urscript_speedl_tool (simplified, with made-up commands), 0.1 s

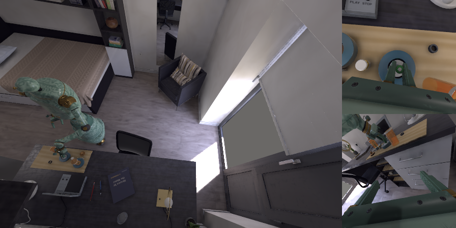R -1291 1661 730, 42 37 -83, -90 31 -32, 110. L -1068 1636 338, -14 87 -48, -96 0 27, 17. Base. Camera 2445, 9 85 51, 99 -11 0

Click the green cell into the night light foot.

right: speedl(in_tool([0.000, 0.000, 0.000, 0.00, 0.00, 0.00]), a=5)
right: rq_move(0)
left: speedl(in_tool([0.000, 0.000, 0.000, 0.00, 0.00, 0.00]), a=5)
left: rq_move(167)
set_base([0.000, 0.000, 0.00])
